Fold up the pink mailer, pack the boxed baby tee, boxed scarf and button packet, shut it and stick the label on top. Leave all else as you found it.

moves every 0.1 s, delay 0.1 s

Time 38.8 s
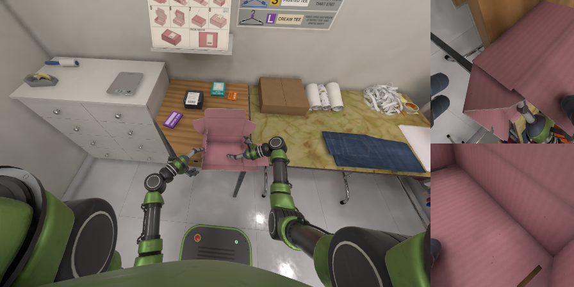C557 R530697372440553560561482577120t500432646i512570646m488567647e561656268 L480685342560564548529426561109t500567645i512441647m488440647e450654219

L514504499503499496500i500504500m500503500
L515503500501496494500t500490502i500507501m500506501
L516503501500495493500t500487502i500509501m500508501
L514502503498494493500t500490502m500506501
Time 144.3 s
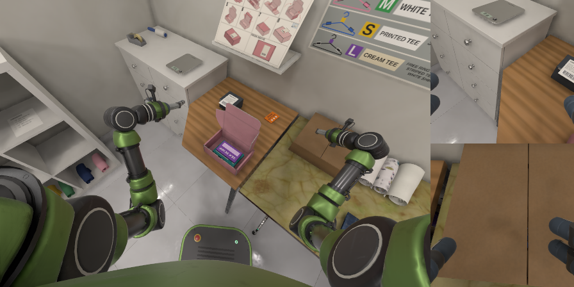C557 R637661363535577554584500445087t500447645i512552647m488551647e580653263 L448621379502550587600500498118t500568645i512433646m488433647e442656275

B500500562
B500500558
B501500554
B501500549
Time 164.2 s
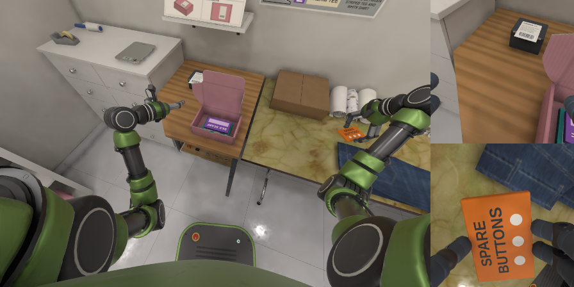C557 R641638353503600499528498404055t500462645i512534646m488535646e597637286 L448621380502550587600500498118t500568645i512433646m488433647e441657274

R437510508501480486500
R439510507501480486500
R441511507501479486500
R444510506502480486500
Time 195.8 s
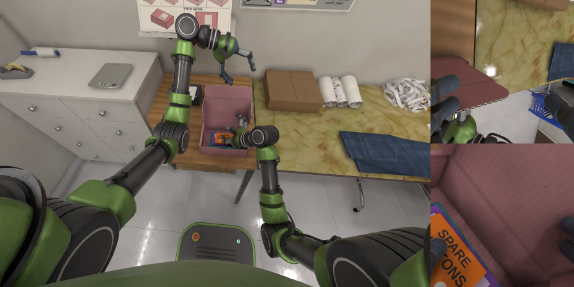C557 R519652371476546586560437550106t500438645i512561647m488561646e553658258 L529598392558581495581442494080t500549646i512453647m488452647e465615328

L521518487502498499500
L508507479505497499500
L500498473507495499500
L497496470509494499500
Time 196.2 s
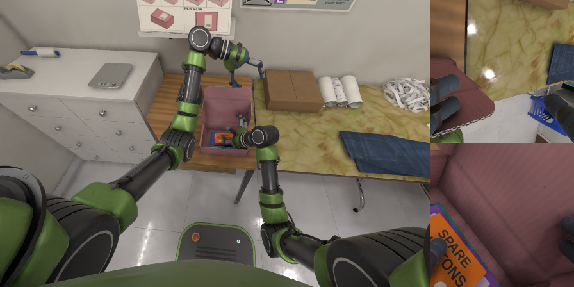C557 R519652371476545586560437550106t500438646i512561646m488561646e553658258 L534602386559581501581441494080t500549646i512453647m488452647e468622323

L497499469511492499500
Ri500501500 L498503469513490499500
L498508470514489499500
Rt500469487 L498512472514489499500
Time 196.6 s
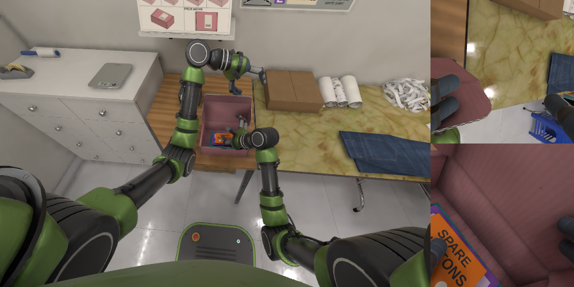C557 R519652371478543587561437547104t500438646i512558646m488561646e554659256 L533602377559579519581441493080t500549646i512453647m488451647e468633313

Ri500505501 L499517476513489499500
Ri500506501 L499522481513489498500
Ri500508501 L500525488513489498500m500501500
Ri500509500 L500527494512489498500
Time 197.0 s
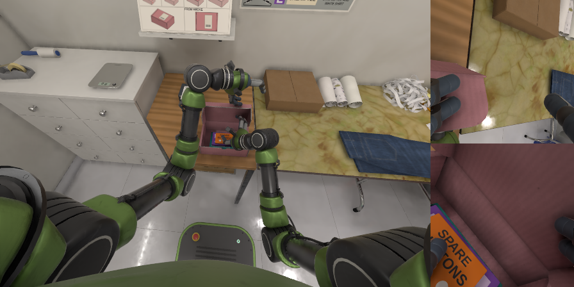C557 R519652371478543588562437547104t500438646i512557647m488561646e554659256 L533607371557574536581442493079t500549646i512453647m488454646e467641304

L501527501511490499500
Ri500509499 L501526506509492499500m500495501
L500520507507495499500m500493501
Ri500508498 L500511505503498499500
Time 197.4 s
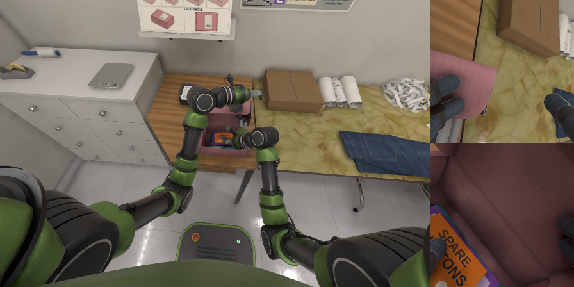C557 R519652371477545586560437549106t500438646i512562648m488561646e554658258 L533615372553567552581442494077t500549646i512453647m488456647e464650290

L499494501495503500500m500492500
Ri500504498 L499477499487508501500i500498500
Ri500502499 L497466506482512502500m500493499
R498513497t500467486i500502499m500502500 L495466517480514503500m500493499
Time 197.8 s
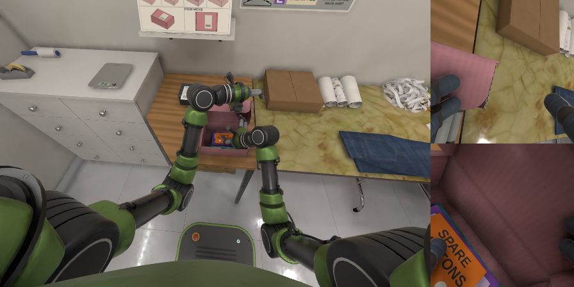C557 R519652371476546586560438550109t500438645i512566646m488561646e553658258 L533610372555572542581442494080t500549646i512452647m488452647e466645298

R497501490499501497500 L489473528479514503500
R495488480498504499500i500499500 L482483535479514503500t500504500i500496500m500492500
R493483470497509503500i500497501 L477493537480515503500t500510500i500490500m500491500
R491483465496514508500t500480490 L475500536480515502500m500495500
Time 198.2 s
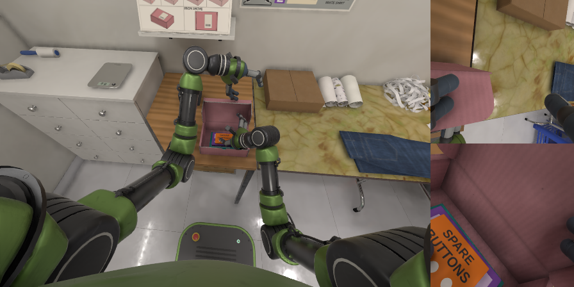C557 R518650367478547585562439550126t500419640i512566646m488563646e553658257 L530603379557580517582443495086t500551646i512451647m488445646e466633312

R491485464496517512500t500508504i500497501 L478511533480515502500m500499500
R491488463496518514500t500523510 L482523529480514502500
R491494464496518515500t500525511 L488540520485511502500
R491500465497519515500t500518507 L492550511490507501500
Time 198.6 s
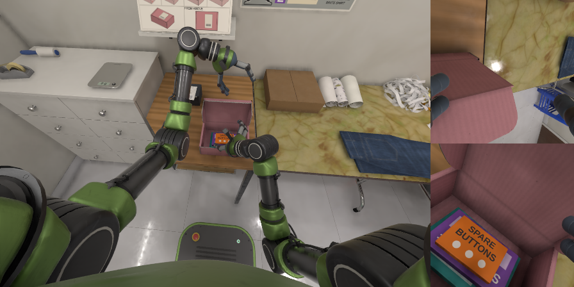C557 R515645354490550586580453537119t500427642i512563647m488563646e555660245 L523610390555582485582444494099t500559646i512443647m488442646e462617327

R490507465498518516500 L496542503495503501500
R490512466499518517500 L498525500
R491517466499518517500t500502500
R491519468500518517500
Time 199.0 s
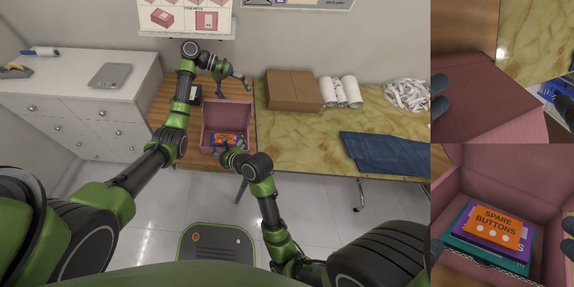C557 R512648343499551586594470519111t500435646i512563647m488563646e561659231 L522621391554582480583444494099t500559646i512443647m488442646e461619326

R492521472500518517500 L500500499
R493523478500517517500
R495527490500517517500
R497529500500517517500
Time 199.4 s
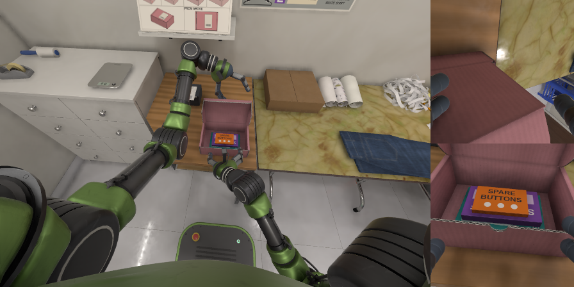C557 R510656335507552585599489498110t500436645i512563647m488563646e569657221 L521621391554582480583444494099t500559646i512443647m488442646e461619326

R498523504500512512500
R499513503500507507500
hold
hold
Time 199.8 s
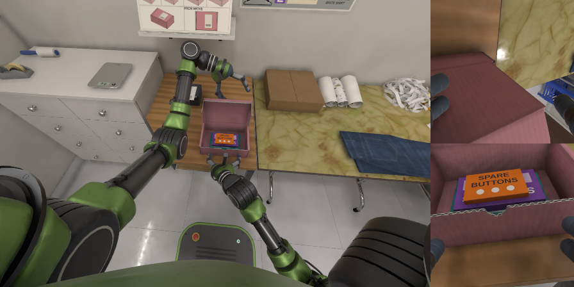C557 R510662336511553584599500487110t500436645i512563647m488563646e571657221 L521621391554582480583444494099t500559646i512443647m488442646e461619326

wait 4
R500500500 L499499498
hold
hold
hold
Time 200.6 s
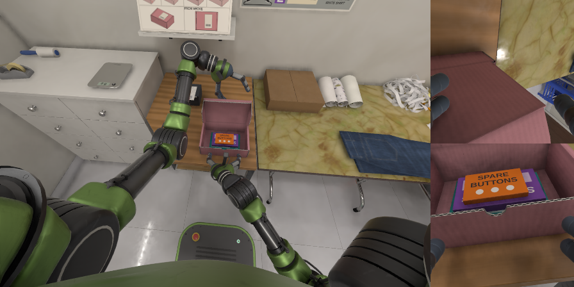C557 R510662337511553584599500487110t500436645i512563647m488563646e571657221 L521621391554582480583444494099t500559646i512443647m488442646e461619326

R499500499
L500500499
Re500495500 Le500497499
R500500499e501490498 Le499494498
Re502485497 L499500499e499491497
R500501499e502482496 Le499489496
Re502479496 Le499486495
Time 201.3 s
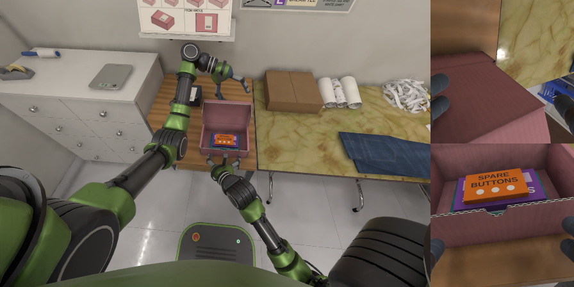C557 R510665337511553584599500487110t500436645i512563647m488563646e571656220 L521624391554582480583444494099t500559646i512443647m488442646e461620325

Re502476496 Le499484495
Re502474496 L500500499e499482495
Re502473497 Le499481494
Re501472497 Le499480494
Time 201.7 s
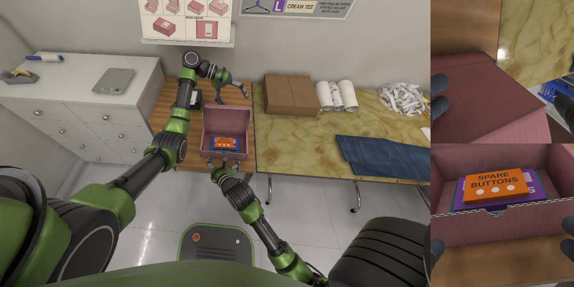C557 R510673337511553584599500487110t500436645i512563647m488563646e572655219 L521631391554582480583444494099t500559646i512443647m488442646e461622323

Re501472498 Le499480495
Re500474499 Le499480496
Re500476499 Le499481496
Re500479500 L500499499e499483497
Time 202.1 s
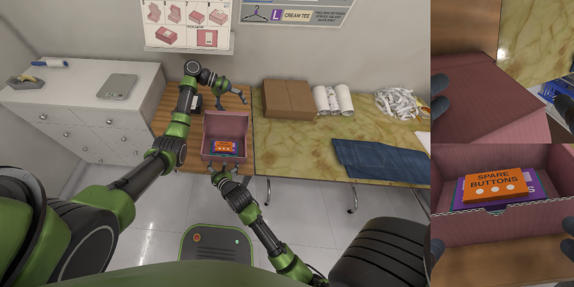C557 R510681337511553584599500487110t500436645i512563647m488563646e572656218 L521639391554582480583444494099t500559646i512443647m488442646e460625321

R500499499e499483500 Le500485498
Re499487500 Le500488499
R500498499
hold
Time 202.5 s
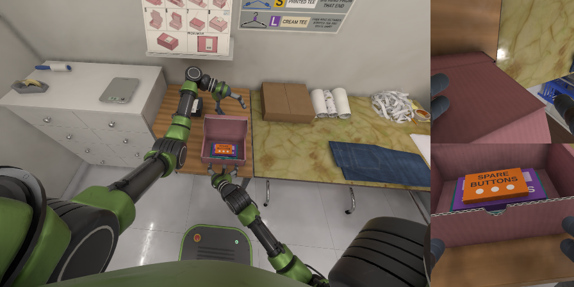C557 R510687337511553584599500487110t500436645i512563647m488563646e573655218 L521646391554582480583444494099t500559646i512443647m488442646e460626320

hold
hold
R500499506 L499500489501501500500
R500499511 L499501480503501500500
